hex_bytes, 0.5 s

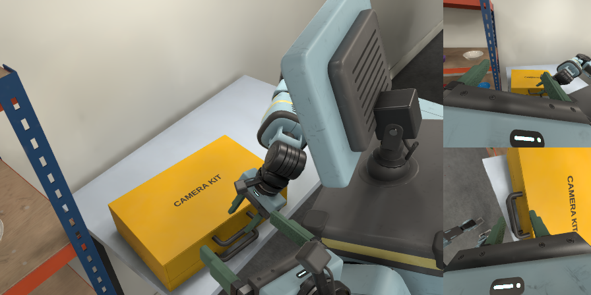R -21 815 689, -50 86 -2, -61 -34 71, 50. L -9 472 365, -60 9 80, 80 17 58, 110. Base. Camera 961, -6 65 76, 100 8 0

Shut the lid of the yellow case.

done
